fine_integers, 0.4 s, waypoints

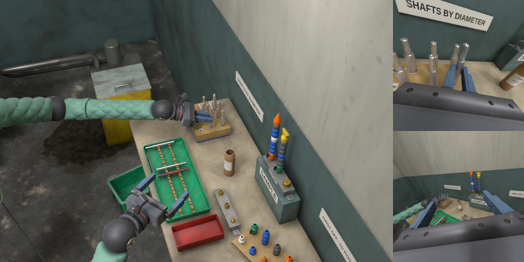R 768 -45 422, 57 82 -7, 82 -57 2, 110. L 906 571 106, 96 2 -26, 2 -100 0, 15. Base. Camera 861 -854 1459, -1 71 -71, 100 -1 -2
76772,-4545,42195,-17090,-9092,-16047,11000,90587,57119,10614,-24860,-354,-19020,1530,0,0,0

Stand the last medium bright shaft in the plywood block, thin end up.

76791,-4544,42205,-17104,-9089,-16031,11000,90577,57133,9586,-24844,-361,-19036,45,-3,5,-1
